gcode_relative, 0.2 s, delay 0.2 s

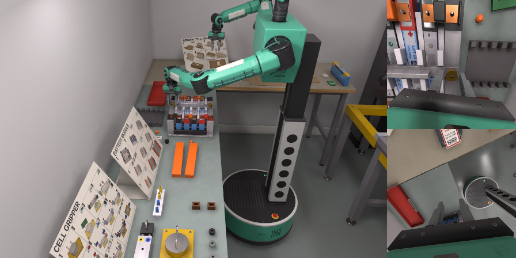R 354 -505 350, -1 0 -100, -98 21 1, 37. L 631 -67 137, 0 1 -100, 99 -14 0, 37. Base. Camera 446 1632 1056, 2 -84 -55, -100 -4 1

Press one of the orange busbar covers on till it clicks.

T2 G91 G1 X0.3 Y0.4 Z2.8
